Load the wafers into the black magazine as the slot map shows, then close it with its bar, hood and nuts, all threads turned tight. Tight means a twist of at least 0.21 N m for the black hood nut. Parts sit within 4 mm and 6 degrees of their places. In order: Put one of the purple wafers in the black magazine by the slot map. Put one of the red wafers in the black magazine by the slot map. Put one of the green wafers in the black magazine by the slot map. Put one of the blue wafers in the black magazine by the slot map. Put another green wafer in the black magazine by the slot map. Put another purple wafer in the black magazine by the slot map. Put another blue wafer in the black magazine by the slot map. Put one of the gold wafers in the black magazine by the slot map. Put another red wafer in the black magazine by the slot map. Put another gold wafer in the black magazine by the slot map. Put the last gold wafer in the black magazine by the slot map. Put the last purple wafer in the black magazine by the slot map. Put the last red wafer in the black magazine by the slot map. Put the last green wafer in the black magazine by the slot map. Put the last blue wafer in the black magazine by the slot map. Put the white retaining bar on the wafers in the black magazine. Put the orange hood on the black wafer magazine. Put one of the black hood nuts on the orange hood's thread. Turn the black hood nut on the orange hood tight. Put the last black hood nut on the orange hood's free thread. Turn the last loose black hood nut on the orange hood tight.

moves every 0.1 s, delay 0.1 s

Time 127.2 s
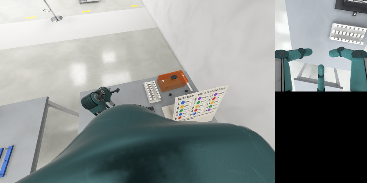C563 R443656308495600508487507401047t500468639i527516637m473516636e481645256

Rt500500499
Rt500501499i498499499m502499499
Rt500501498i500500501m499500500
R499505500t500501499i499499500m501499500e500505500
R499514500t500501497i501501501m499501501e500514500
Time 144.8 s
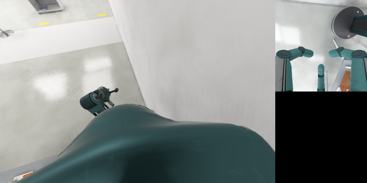C563 R443656308494600507487507401046t500469636i527516637m473515637e481645256

B543500500
B537500500
B530500500
B523500500
B516500500
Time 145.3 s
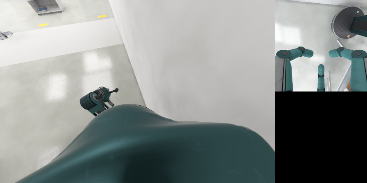C563 R443656308494600507487506401046t500469636i527516637m473515637e481645255

B510500499
B505500502
B508500511
B517500527
B527501543
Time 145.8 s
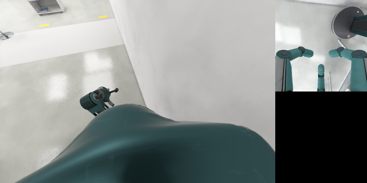C563 R443656309494600508487507401046t500469636i527516637m473515637e480645258

R497502504 B535501557
B542502565
B545502571
B546503572
B543503569
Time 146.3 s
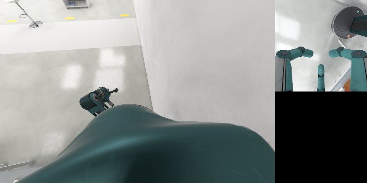C563 R442656308494600507487507401046t500469636i527516637m473515637e479645257

B538502560
B530501548
B522501534
B512501519
R502499498 B504500507
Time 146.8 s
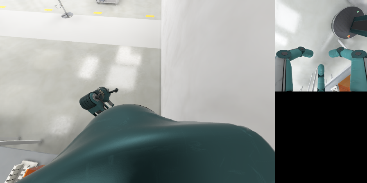C563 R443656308494600507487506401046t500469636i527516637m473515637e481645255

B503500505
B508500511
B513501519
B517501526
R498501503 B520501532
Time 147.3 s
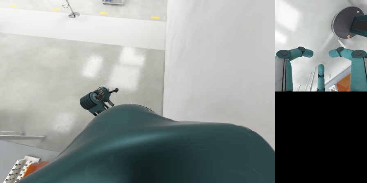C563 R443656309494599508487507401046t500469636i527516637m473515637e480645257

B524501538
B528501545
B532502551
B535502557
B537502559
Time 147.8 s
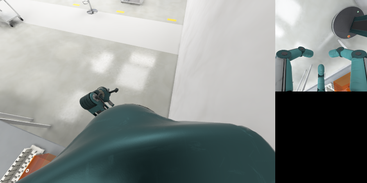C563 R443656309494600508487507401046t500469636i527516637m473515637e479645258

B541503564
B544503569
R499500499 B546503572
B547504575
B549504579
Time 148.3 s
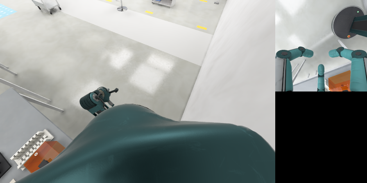C563 R443656308494600508487507401046t500469636i527516637m473515637e481645256

B551504580
B552504581
B552505584
B553505585
B553505584
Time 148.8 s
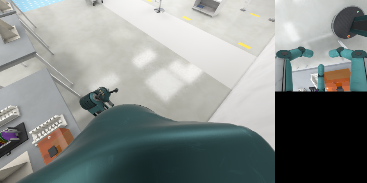C563 R443656308494600507487507401046t500469636i527516637m473515637e481645256

B553505583
B552505582
B552505580
B551504579
B549504577
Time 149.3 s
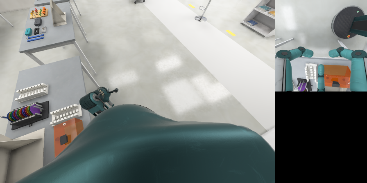C563 R443656308494600507487507401046t500469636i527516637m473515637e479645258

B547504575
R499500499 B545504572
B543504567
B540503562
B537503556
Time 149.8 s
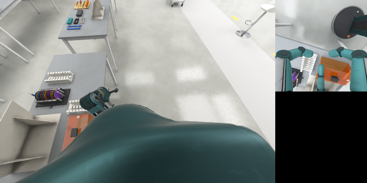C563 R443656308494600507487507401046t500469636i527516637m473515637e480645257

B534503551
B531502546
B527502538
B523502533
R501499500 B520501527
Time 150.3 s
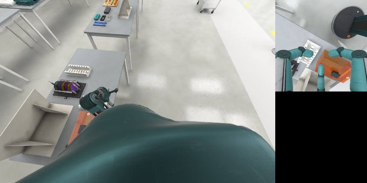C563 R443656308494600507487507401046t500469636i527516637m473515637e481645255

B516501521
B512501516
R501500499 B507501511
hold
hold
